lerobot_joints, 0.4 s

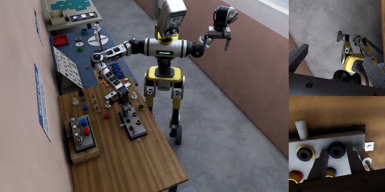R joints 92 52 -111 104 -94 70 -73, 430 -240 913, 0 0 -100, -81 -59 0, 36. L joints 9 144 26 92 -29 111 -157, 274 296 1380, 0 0 -100, 0 -100 0, 110. Torso joints 469. Base. Camera 1439 64 2097, -71 -12 -70, -14 99 -3
{"right_j1.pos": 91.6, "right_j2.pos": 51.5, "right_j3.pos": -111.4, "right_j4.pos": 103.9, "right_j5.pos": -94.2, "right_j6.pos": 70.1, "right_j7.pos": -73.4, "right_grip.pos": 33, "left_j1.pos": 9.0, "left_j2.pos": 143.9, "left_j3.pos": 25.5, "left_j4.pos": 91.9, "left_j5.pos": -29.5, "left_j6.pos": 111.4, "left_j7.pos": -156.7, "left_grip.pos": 100, "t1.pos": 468.5, "forward.pos": 0.0, "left.pos": 0.0, "turn_left.pos": 0.0}

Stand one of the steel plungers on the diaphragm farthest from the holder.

{"right_j1.pos": 93.5, "right_j2.pos": 52.3, "right_j3.pos": -110.3, "right_j4.pos": 105.1, "right_j5.pos": -92.7, "right_j6.pos": 72.4, "right_j7.pos": -73.5, "right_grip.pos": 33, "left_j1.pos": 9.1, "left_j2.pos": 143.8, "left_j3.pos": 25.5, "left_j4.pos": 91.9, "left_j5.pos": -29.5, "left_j6.pos": 111.4, "left_j7.pos": -156.7, "left_grip.pos": 100, "t1.pos": 468.6, "forward.pos": 0.0, "left.pos": 0.0, "turn_left.pos": 0.0}
